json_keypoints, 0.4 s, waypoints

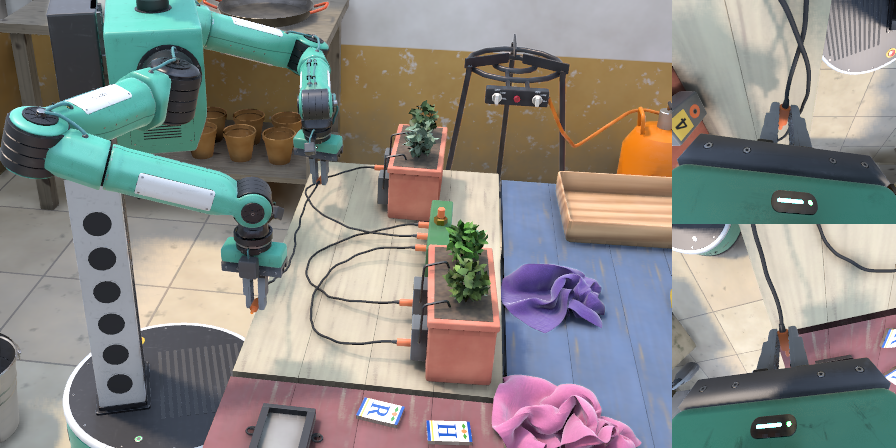R 188 -624 124, 0 0 -100, 92 -40 0, 13. L 416 -56 74, 7 11 -99, -85 52 0, 13. Base. Camera 49 -1987 1066, 18 85 -50, 98 -20 1
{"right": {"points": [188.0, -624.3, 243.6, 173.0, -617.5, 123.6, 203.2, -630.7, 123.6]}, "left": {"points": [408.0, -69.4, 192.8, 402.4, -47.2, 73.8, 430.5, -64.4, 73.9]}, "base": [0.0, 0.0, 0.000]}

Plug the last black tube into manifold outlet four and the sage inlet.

{"right": {"points": [188.6, -624.4, 248.0, 179.6, -620.1, 128.0, 197.9, -628.2, 128.0]}, "left": {"points": [408.0, -69.6, 191.7, 407.8, -50.4, 72.8, 425.0, -60.9, 72.8]}, "base": [0.6, -0.2, 0.001]}
